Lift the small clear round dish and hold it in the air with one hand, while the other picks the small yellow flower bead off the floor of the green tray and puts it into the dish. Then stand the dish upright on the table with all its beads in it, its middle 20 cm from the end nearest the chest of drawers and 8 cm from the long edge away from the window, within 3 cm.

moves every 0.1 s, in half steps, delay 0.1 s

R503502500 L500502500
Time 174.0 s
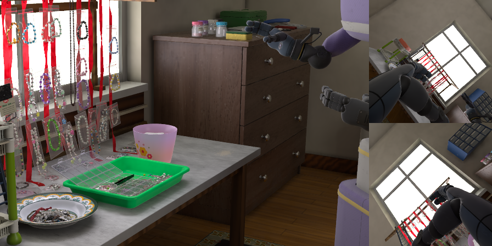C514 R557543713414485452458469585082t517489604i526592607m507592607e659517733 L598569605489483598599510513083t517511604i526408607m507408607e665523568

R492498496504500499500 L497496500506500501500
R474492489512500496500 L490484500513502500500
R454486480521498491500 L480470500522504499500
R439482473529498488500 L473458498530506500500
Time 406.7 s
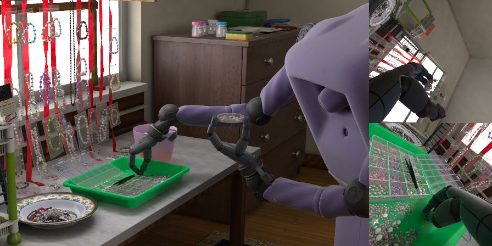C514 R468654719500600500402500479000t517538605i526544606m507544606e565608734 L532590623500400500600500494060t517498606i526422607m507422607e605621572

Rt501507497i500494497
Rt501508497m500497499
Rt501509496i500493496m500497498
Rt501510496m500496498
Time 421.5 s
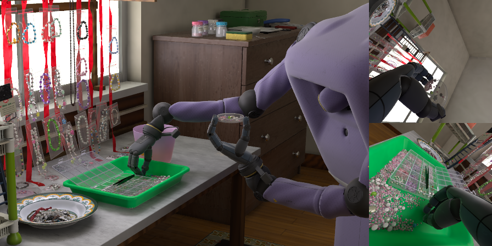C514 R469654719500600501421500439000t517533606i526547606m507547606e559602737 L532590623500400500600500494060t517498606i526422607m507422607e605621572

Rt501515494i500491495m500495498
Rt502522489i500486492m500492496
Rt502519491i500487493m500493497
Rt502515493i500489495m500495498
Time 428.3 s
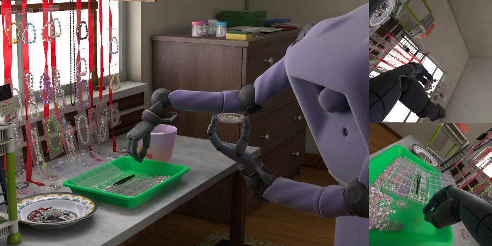C514 R468643721500600500421500439000t517537605i526545606m507545606e558599740 L532590623500400500600500494060t517498606i526422607m507422607e605621572

hold
hold
hold
hold
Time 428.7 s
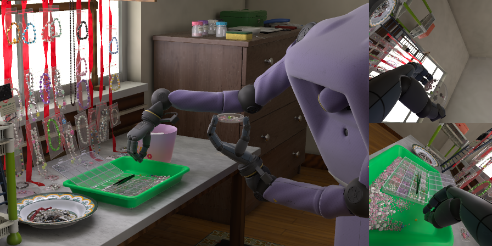C514 R468643721500600500421500439000t517537605i526545606m507545606e558599740 L532590623500400500600500494060t517498606i526422607m507422607e605621572

hold
hold
Rt500499500i500501500m500502500
Rt499494501i500505501m500505501
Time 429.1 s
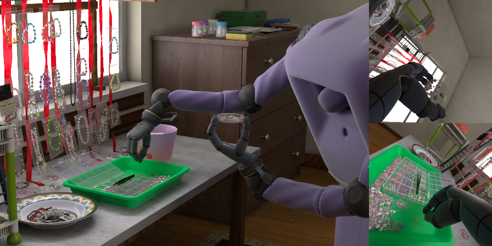C514 R468643721500600500421500439000t517537605i526545606m507545606e558599740 L532590623500400500600500494060t517498606i526422607m507422607e605621572

Rt499490501i500508501m500508501
hold
Rt500494500i500504500m500504500
hold
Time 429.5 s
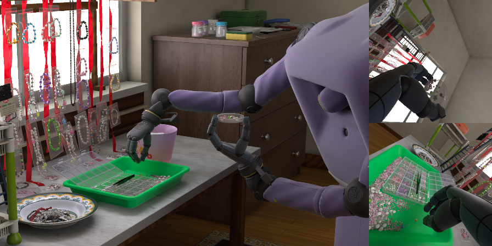C514 R468643721500600500421500439008t516528606i526553607m507553607e558599740 L532590623500400500600500494060t517498606i526422607m507422607e605621572

Rt501499500
hold
hold
hold
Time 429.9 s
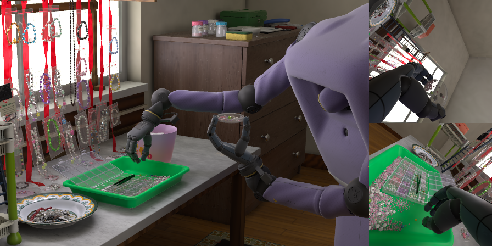C514 R468643721500600500421500439011t516527606i526553607m507553607e558599740 L532590623500400500600500494060t517498606i526422607m507422607e605621572

hold
hold
R503506498
R505514494500498500500
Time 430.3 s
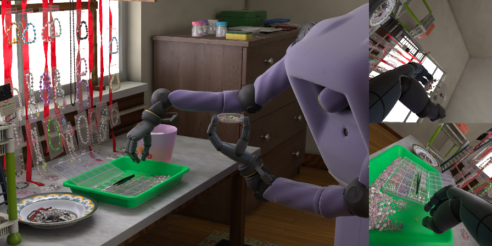C514 R468643721500600500421500439011t516527606i526553607m507553607e558599740 L532590623500400500600500494060t517498606i526422607m507422607e605621572

R507522490
R507528487500498500500
R507532490
R505532494501498502500
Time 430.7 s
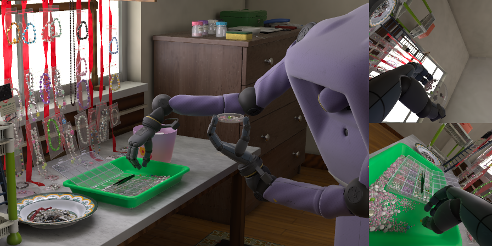C514 R469649719500600500421500438011t516527606i526553607m507553607e559600739 L532590623500400500600500494060t517498606i526422607m507422607e605621572

R503526498
R502518499
hold
hold
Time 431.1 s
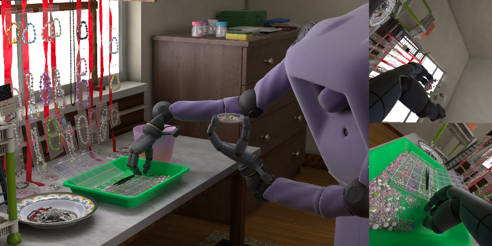C514 R469653718500600500422500437011t516527606i526553607m507553607e559602737 L532590623500400500600500494060t517498606i526422607m507422607e605621572

hold
hold
hold
hold
